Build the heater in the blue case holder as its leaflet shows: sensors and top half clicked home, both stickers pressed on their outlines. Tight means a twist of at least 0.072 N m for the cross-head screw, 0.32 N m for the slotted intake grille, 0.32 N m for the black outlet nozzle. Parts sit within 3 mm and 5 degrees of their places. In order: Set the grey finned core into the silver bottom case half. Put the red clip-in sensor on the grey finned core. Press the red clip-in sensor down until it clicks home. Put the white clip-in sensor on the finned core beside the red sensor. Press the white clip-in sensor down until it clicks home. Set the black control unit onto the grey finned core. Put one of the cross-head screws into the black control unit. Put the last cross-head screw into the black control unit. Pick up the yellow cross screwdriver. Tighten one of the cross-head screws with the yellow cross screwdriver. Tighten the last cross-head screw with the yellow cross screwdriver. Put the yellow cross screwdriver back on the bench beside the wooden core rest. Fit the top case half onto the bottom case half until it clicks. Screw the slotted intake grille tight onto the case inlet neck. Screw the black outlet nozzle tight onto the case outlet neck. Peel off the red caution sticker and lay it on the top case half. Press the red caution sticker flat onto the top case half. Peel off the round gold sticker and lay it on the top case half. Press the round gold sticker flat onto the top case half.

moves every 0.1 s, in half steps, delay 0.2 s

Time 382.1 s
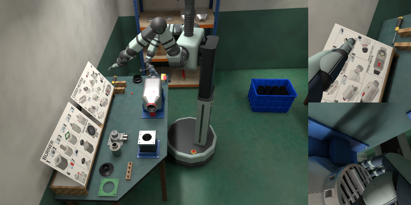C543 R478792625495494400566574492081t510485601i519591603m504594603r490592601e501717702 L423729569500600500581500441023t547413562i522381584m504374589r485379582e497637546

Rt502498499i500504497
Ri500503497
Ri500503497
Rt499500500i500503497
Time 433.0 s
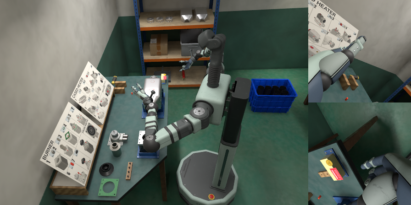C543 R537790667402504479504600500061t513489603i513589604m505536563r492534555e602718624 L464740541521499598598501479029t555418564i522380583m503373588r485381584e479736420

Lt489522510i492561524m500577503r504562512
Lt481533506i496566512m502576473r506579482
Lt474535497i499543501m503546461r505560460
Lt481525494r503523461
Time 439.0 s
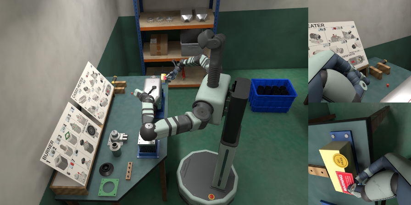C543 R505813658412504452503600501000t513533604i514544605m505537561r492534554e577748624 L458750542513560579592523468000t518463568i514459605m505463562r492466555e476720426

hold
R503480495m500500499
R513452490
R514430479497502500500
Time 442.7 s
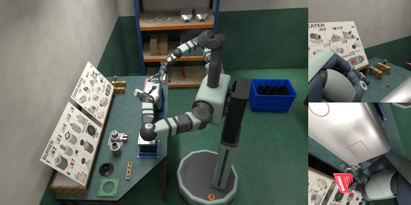C543 R474752572403512480520586453000t513536604i514545606m505537558r492535552e576702620 L458750542513560579592523468000t518463568i514459605m505463562r492466555e476720426

Ri500501500 L538540549
L534540547
Rt500499500i499503501 L522526528
Ri500504501
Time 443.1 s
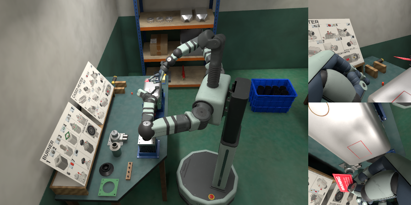C543 R474752572403512480520586453000t513534605i515544606m505537558r492535552e576702620 L464757550513559580592523468000t518463568i514459605m505463562r492466555e472723436

Rt500495500i499509500
Rt500491500i498512498m500500502r500499502
Rt500489500i498515496m500500503r500499503
Rt500488500i498517496m500500502
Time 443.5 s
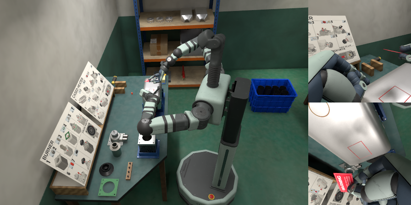C543 R474752572403512480520586453000t512531605i514549606m505537559r492535552e576702620 L466760552513559580592524468000t518463568i514459605m505463562r492466555e472724438

Rt500488500i499518497m500500502
Rt500488500i500517498r500500501 L500498500
Rt500488500i500515499
Rt500488500i501513499
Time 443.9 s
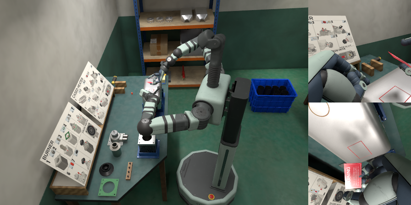C543 R474752572403512480520586453024t512517605i512570602m505536562r492534555e576702620 L466760553513559580592523468000t518463568i514459605m505463562r492466555e472724438

Rt500488500i501512500
Rt500489500i501511500
Rt500489499i501509500
Rt500490498i501508498
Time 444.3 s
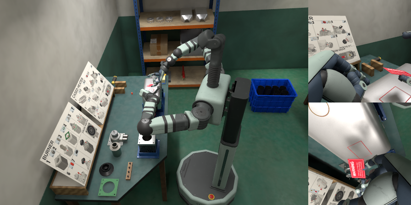C543 R474752572403512480520586453048t512502605i513588601m505536562r492534555e576702620 L466760553513559580592523468000t518463568i514459605m505463562r492466555e472724438

Rt500493499i501506498
Ri500501499
Ri500496502
Ri500492503
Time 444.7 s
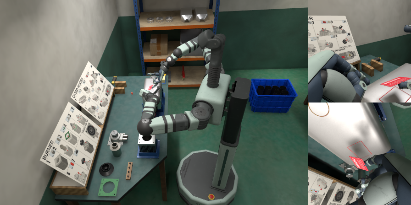C543 R474752572403512480520586453064t512490603i514598599m505536562r492534555e576702620 L466760553513559580592524468000t518463568i514459605m505463562r492466555e472724438

Ri500491504
Ri499490503
Ri499491503
Ri499492502
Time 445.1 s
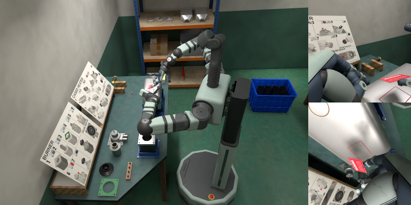C543 R474752572403512480520586453060t512490603i514589603m505536562r492534555e576702620 L466760553513559580592523468000t518463568i514459605m505463562r492466555e472724438

R503498498i500494502
Ri500496501
hold
hold
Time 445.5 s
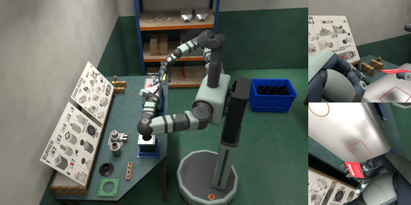C543 R475752572403512480520586453055t512490603i513579606m505536562r492534555e576702620 L466760553513559580592523468000t518463568i514459605m505463562r492466555e472724438

hold
Ri500501500
hold
Ri500501500
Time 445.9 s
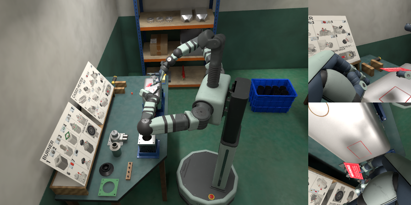C543 R475752572403512480520586453055t512490603i513578606m505536562r492534555e576702620 L466760553513559580592523468000t518463568i514459605m505463562r492466555e472724438

Ri500501500
Ri500502500
hold
Ri501502499
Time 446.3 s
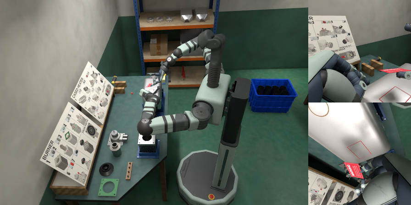C543 R475752572403512480520586453056t512490603i513580606m505536562r492534555e576702620 L466760553513559580592523468000t518463568i514459605m505463562r492466555e472724438

Ri501502499
Ri500503499
hold
hold
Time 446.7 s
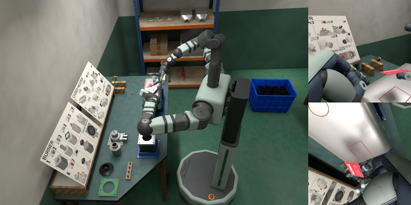C543 R475752572403512480520586453057t512490603i514582605m505536562r492534555e576702620 L466760553513559580592523468000t518463568i514459605m505463562r492466555e472724438

hold
Ri500499500
hold
hold
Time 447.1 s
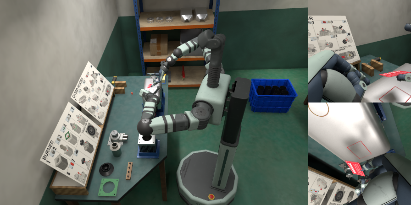C543 R475752572403512480520586453058t512490603i513584605m505536562r492534555e576702620 L466760553513559580592523468000t518463568i514459605m505463562r492466555e472724438

hold
Ri500499500
hold
Ri500499500
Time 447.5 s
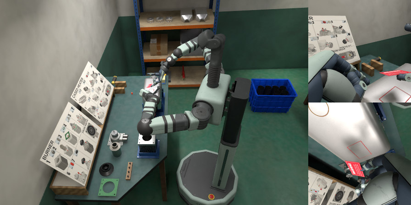C543 R475752572403512480520586453057t512490603i513583605m505536562r492534555e576702620 L466760553513559580592523468000t518463568i514459605m505463562r492466555e472724438

Ri500499500
Ri500498501
hold
hold
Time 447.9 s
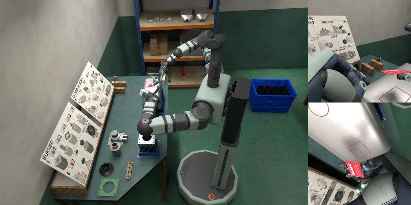C543 R475752572403512480520586453056t512490603i513581605m505536562r492534555e576702620 L466760553513559580592523468000t518463568i514459605m505463562r492466555e472724438

Ri500499500
hold
hold
Ri499501500
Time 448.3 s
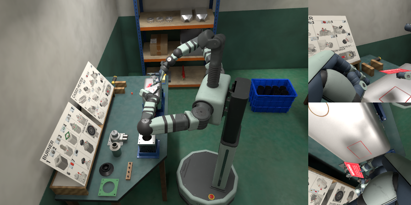C543 R475752572403512480520586453055t512490603i513580606m505536562r492534555e576702620 L466760553513559580592523468000t518463568i514459605m505463562r492466555e472724438

hold
Ri500501500
Ri500502500
hold
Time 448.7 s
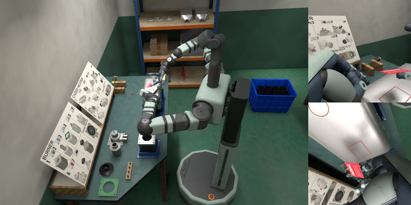C543 R475752572403512480520586453056t512490603i512581606m505536562r492534555e576702620 L466760553513559580592523468000t518463568i514459605m505463562r492466555e472724438

Ri501502500
Ri501502500
hold
hold
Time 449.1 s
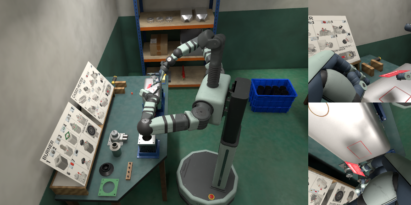C543 R475752572403512480520586453057t512490603i513583606m505536562r492534555e576702620 L466760553513559580592523468000t518463568i514459605m505463562r492466555e472724438

Ri500502500
hold
Ri500502500
Ri500501500
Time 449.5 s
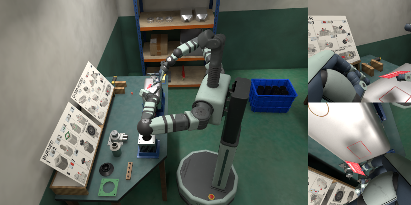C543 R475752572403512480520586453058t512490603i514585605m505536562r492534555e576702620 L466760553513559580592523468000t518463568i514459605m505463562r492466555e472724438

Ri500502500
hold
Ri500502500
Ri500501500
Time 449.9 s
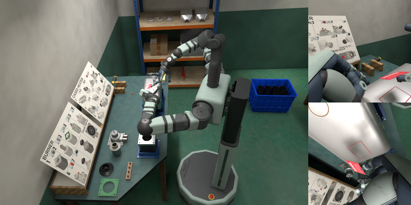C543 R475752572403512480520586453059t512490603i514586605m505536562r492534555e576702620 L466760553513559580592523468000t518463568i514459605m505463562r492466555e472724438

Ri500502500
hold
Ri500502500
Ri500501500
